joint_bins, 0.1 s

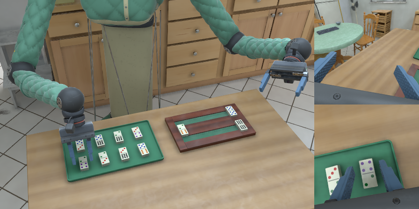R joints 31 20 -42 103 -157 83 24, 803 -26 900, 48 18 -86, 37 -93 1, 47. L joints -11 34 39 114 -90 61 -61, 622 628 1101, 87 -44 -24, -50 -82 -29, 110. Torso joints 810. Camera 1547 276 1809, -76 -5 -65, -7 100 1

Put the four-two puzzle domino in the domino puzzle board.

128 128 128 126 128 126 128 109 128 128 128 128 128 128 128 255 128
